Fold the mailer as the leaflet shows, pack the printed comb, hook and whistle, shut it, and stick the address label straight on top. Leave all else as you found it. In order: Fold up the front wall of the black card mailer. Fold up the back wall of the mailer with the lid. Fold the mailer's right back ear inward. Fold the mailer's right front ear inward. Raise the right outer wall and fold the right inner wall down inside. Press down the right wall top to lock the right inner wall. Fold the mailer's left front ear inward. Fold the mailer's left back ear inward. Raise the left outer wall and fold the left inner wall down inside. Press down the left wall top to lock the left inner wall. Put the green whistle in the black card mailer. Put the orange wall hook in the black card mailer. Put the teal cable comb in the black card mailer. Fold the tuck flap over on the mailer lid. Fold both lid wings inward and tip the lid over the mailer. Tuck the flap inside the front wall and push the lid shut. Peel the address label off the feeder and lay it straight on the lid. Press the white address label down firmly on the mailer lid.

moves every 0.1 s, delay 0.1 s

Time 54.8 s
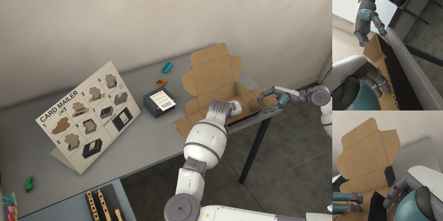C548 R621757481421550466460500592045t521526652i530591654m506591653e742785399 L573763474480586547411505454067t521486653i530399654m505399654e514725336

hold
hold
hold
Li500498500
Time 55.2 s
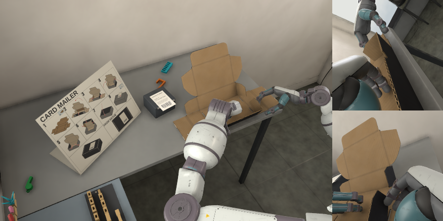C548 R621757481421550466460500592052t521522653i530594655m506594654e742785399 L573762474480586547411505454066t521486654i530399655m505399654e514725336

R503499502502502500500t500497500i500503500m500503500 L502508500t503495500i500503500m500503501
R509497505506505500500t500496500i500504500m500504500 L502504500t501495500i500505500m500505501
R514495506509507500500 L502498500t501495500m500505500
R516494506510507500500e508506487 L501493501t501495500i500505500m500505500
